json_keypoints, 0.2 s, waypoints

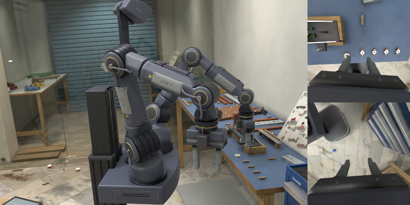R 300 -399 1088, 1 -1 -100, 94 -34 1, 55. L 493 129 953, 1 -3 -100, 14 -99 3, 49. Base. Camera 286 -1227 1499, -16 96 -24, 99 15 -6
{"right": {"points": [299.4, -397.8, 1208.0, 264.7, -386.1, 1087.6, 335.6, -412.0, 1088.3]}, "left": {"points": [492.4, 133.4, 1073.4, 498.2, 95.3, 954.7, 488.2, 163.5, 952.3]}, "base": [0.0, 0.0, 0.000]}

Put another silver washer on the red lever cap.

{"right": {"points": [299.3, -397.8, 1208.0, 264.6, -386.1, 1087.6, 335.5, -411.9, 1088.4]}, "left": {"points": [491.2, 110.8, 1044.9, 500.0, 76.8, 925.1, 482.4, 143.6, 924.7]}, "base": [0.2, 0.0, 0.000]}
